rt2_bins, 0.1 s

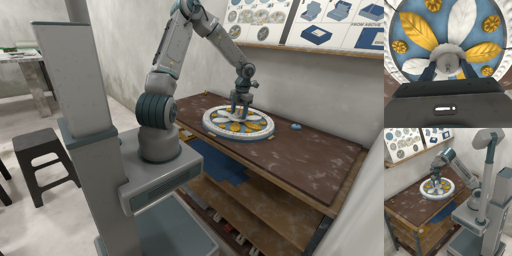R 529 10 68, 0 0 -100, -9 -100 0, 65. Base. Camera -199 -502 458, 55 68 -49, 78 -62 2

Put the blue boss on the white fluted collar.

0 128 128 132 128 128 128 105 128 128 128
